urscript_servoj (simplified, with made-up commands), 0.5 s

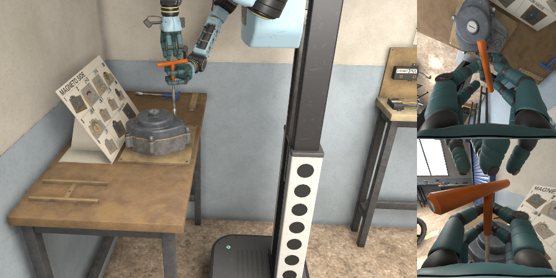R joints 50 63 -109 105 36 44 98, 366 -82 1092, 32 95 1, 95 -32 1, 0, tips 19 -2 130, 19 8 130, -19 6 130, -19 -4 129. L joints 112 -4 -112 93 -67 66 23, 364 -95 1173, 0 0 -100, 42 -91 0, 23, tips 19 20 131, 19 -20 131, -19 -20 131, -19 20 131. Torso joints 924. Base. Camera 157 1165 1520, 5 -88 -47, -100 -6 0
right: servoj([0.8740, 1.0948, -1.8957, 1.8384, 0.6298, 0.7723, 1.7139])
right: rq_move(255)
right: set_thumb([0.019, -0.002, 0.130])
right: set_index([0.019, 0.008, 0.130])
right: set_middle([-0.019, 0.006, 0.130])
right: set_ring([-0.019, -0.004, 0.129])
left: servoj([1.9581, -0.0757, -1.9620, 1.6239, -1.1746, 1.1579, 0.4019])
left: rq_move(202)
left: set_thumb([0.019, 0.020, 0.131])
left: set_index([0.019, -0.020, 0.131])
left: set_middle([-0.019, -0.020, 0.131])
left: set_ring([-0.019, 0.020, 0.131])
set_torso([0.924])
set_base([0.000, 0.000, 0.0000])

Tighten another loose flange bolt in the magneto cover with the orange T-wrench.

right: set_thumb([0.019, 0.011, 0.122])
right: set_index([0.019, -0.014, 0.117])
right: set_middle([-0.019, -0.015, 0.118])
right: set_ring([-0.019, 0.015, 0.118])
left: servoj([1.9706, -0.0903, -1.9884, 1.6233, -1.1639, 1.1300, 0.5185])
